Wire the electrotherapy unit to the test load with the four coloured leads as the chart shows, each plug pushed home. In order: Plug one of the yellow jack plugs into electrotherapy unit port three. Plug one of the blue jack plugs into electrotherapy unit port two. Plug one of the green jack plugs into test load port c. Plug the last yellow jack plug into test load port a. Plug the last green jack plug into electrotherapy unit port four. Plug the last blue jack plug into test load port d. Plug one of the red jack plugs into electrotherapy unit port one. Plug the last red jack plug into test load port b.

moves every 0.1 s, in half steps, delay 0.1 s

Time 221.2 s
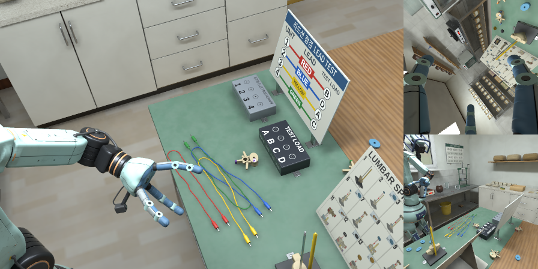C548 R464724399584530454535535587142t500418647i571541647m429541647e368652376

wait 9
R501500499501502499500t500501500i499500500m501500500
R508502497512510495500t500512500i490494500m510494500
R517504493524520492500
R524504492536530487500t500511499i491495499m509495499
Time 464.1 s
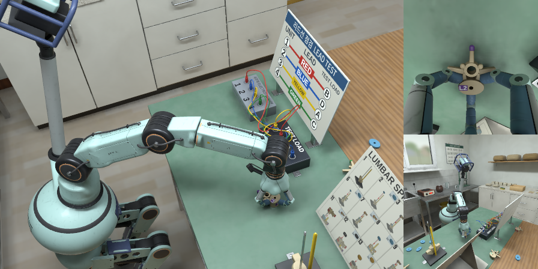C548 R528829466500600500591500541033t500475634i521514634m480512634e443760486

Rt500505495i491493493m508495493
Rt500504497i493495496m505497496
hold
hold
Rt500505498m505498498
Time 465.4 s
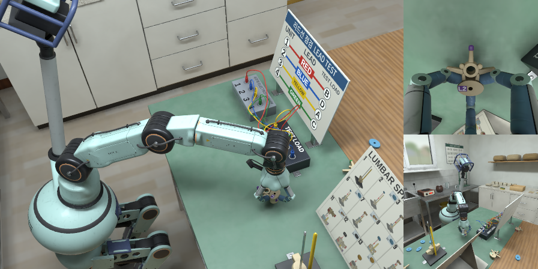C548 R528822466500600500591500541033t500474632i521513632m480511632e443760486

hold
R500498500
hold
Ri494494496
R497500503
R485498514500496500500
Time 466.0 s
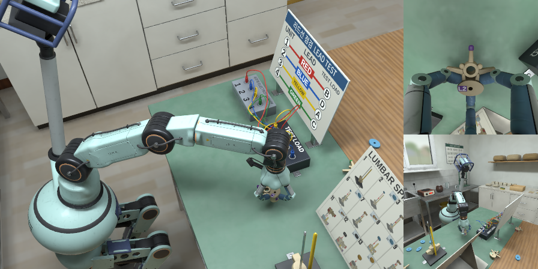C548 R528821466500600500591500541033t500474632i521513632m480511632e443760485

R467496527500492500500
R457494542500488500500t500505497i493494495
R453494552500484500500t500506497i492494495m506497497
R454496563500480500500t500507496i491493493m507496496
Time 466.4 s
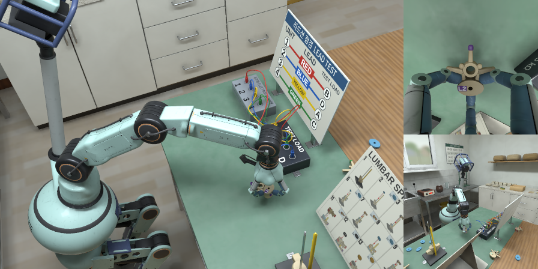C548 R522820471500600500589500546033t500474632i521512632m480511632e437750490

R458498567500476500500i490493493
R464500573500470500500
R471502571500468503500
R480504568500468503500t500506497i492493495m506497498
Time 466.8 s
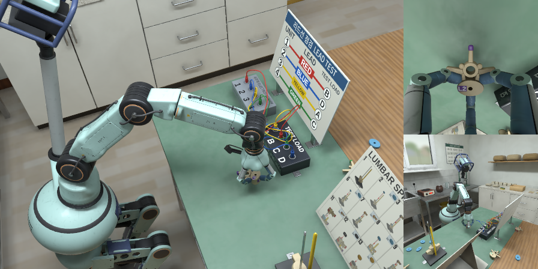C548 R512820486501600500579499562033t500474632i521512632m480511631e428738498

R485506565500468500500t500505497i493494495m505498498
R493506556500470500500i494494496m504498499
R497510548501472501500m504498498
R501514541501474501500
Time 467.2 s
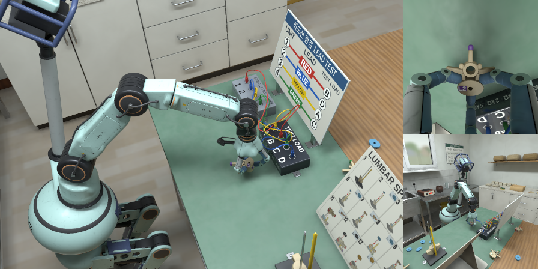C548 R509821499500600499562500579033t500474632i522512632m480511632e425735504

R503516532500480500500t500507498i492495496m507496496
R506522527500488500500
R505526518
R502522510
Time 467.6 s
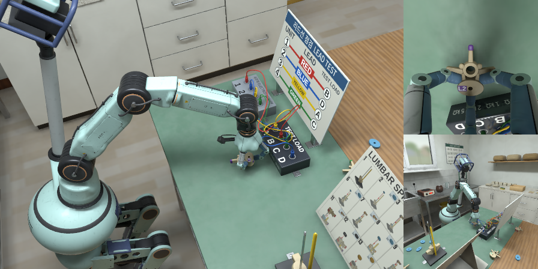C548 R509825507500600500549500587033t500475633i521513632m480511632e426737506

R502516504
R501508501
hold
hold
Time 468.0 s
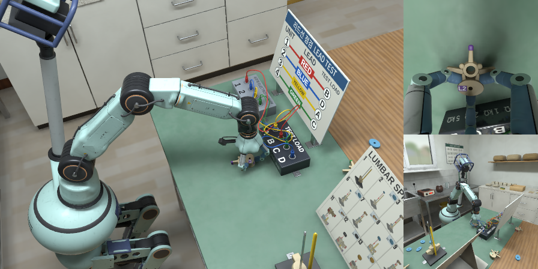C548 R510829508500600500549500587033t500475633i522513632m480511632e428738507

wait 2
R500502500t500505497i492495496m506497497
Rt500501498i497498498m501499499
R500502500t500496500i503501500m495503501
Rt500495501i505502501m493504501
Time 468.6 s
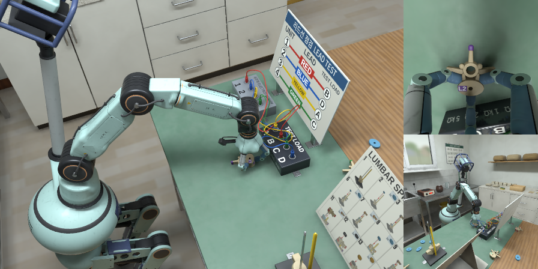C548 R510829508500600500549500587033t500475632i521513632m480512632e428738507

Rt500495501i506503501m493504501
Rt500496500m496502500
R500496500t500499500m499501500
R499486499i500500499
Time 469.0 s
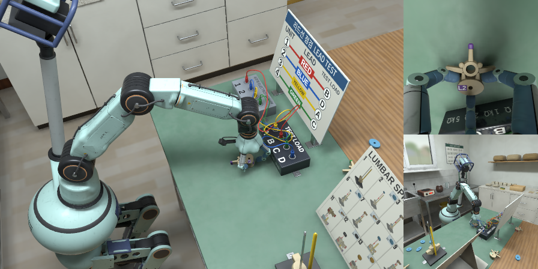C548 R510829508500600500549500587045t500469633i526515633m473515633e428738507

R496464502i497498498m503499499
R490444508500500497500t500503499i493496497m506496497
R469434523500494492500t500500499i498499500m502499500
R444436538501486487500i502501501m498501501
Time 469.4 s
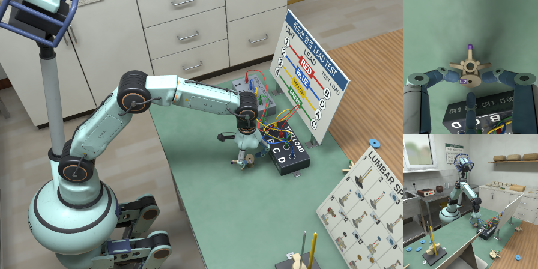C548 R509822509501600500549500587042t500470633i525514631m475514632e425735507

R429444549502480483500
R421450555503476479500t500500501
R419458557503476479500
R422464554503480481500
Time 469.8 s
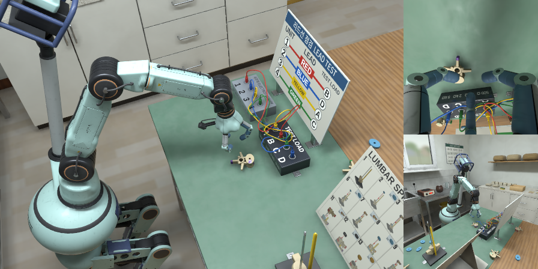C548 R495810518514599502536493593044t500469632i526515632m474515633e403721509

R432472549503484484500
R443478540502488489500
R452482532503492494500
R463484526503494497500
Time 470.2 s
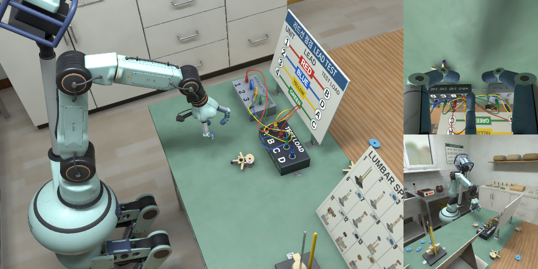C548 R480803529527596506523487596045t500470633i526515632m474515633e383713507

R474488520503496497500
R484494512501498499500
R492496506
hold
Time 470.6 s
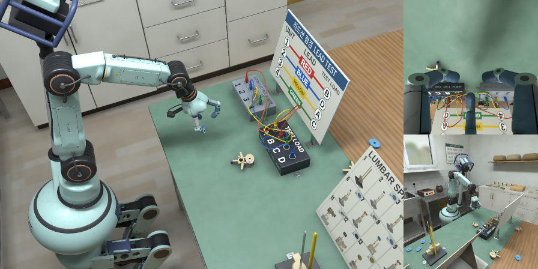C548 R473800533529595508520485597045t500470633i526515632m474515633e377712505

hold
hold
hold
hold
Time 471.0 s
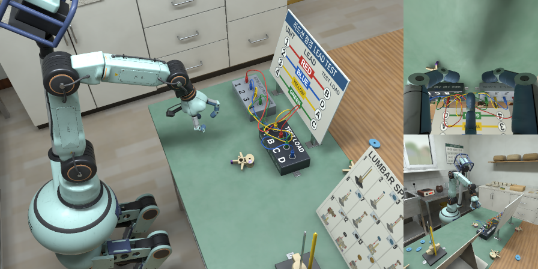C548 R473800533529595509520485597045t500470633i526515632m474515633e376712505

hold
hold
hold
hold
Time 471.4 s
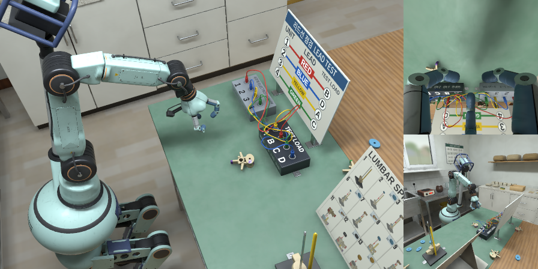C548 R473800533529595509520485597045t500470633i526515632m474515633e376712505

done
